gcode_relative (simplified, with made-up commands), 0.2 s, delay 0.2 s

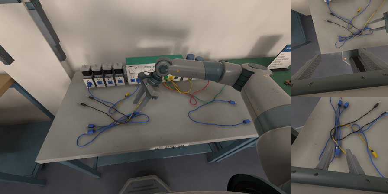R 519 -9 77, -12 49 -86, 97 24 1, 44. L 455 256 423, 0 0 -100, 0 -100 0, 128. Base. Camera 133 -9 591, 65 -8 -75, -12 -99 0

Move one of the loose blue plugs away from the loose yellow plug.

T1 G91 G1 X0.0 Y-0.1 Z0.0
T2 G91 G1 X0.2 Y0.5 Z-0.2
